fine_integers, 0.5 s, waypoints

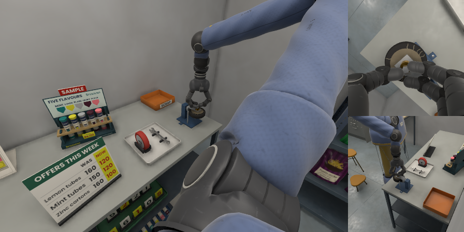R 325 -824 130, -1 0 -100, 91 41 -1, 2, tips 0 -16 159, 15 12 160, -15 6 158. Base. Head -62 34. Camera 91 -86 578, 39 -73 -56, -88 -47 0
32465,-82375,13042,-16997,-26331,85,213,0,-1564,15893,1517,1168,16041,-1517,630,15801,0,0,0,-10841,5910

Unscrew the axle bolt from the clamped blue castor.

33014,-81904,13086,-2174,-31280,24,0,0,-887,15564,1517,655,15720,-1517,669,15798,9,-6,3,-10827,5911
